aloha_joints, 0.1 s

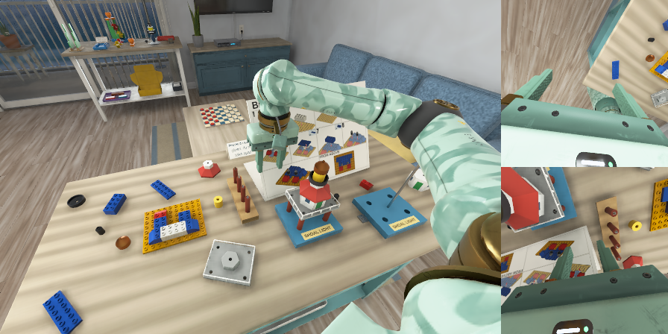R joints 89 61 -70 110 130 -125 -71, 483 -310 927, 1 0 -100, 30 95 0, 44. L joints 116 57 -81 84 -141 144 152, 534 382 1062, 0 0 -100, 0 -100 0, 110. Torso joints 239. Base. Camera 179 -46 1280, 62 -41 -67, -56 -83 0
[2.018, 0.993, -1.412, 1.472, -2.463, 2.510, 2.657, 1.00, 1.550, 1.064, -1.214, 1.926, 2.268, -2.173, -1.237, 0.40, 0.239, 0.000, 0.000, 0.000]

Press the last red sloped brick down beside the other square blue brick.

[2.018, 0.993, -1.412, 1.472, -2.464, 2.510, 2.657, 1.00, 1.503, 1.208, -1.191, 1.964, 2.243, -2.119, -1.241, 0.40, 0.239, 0.000, 0.000, 0.000]
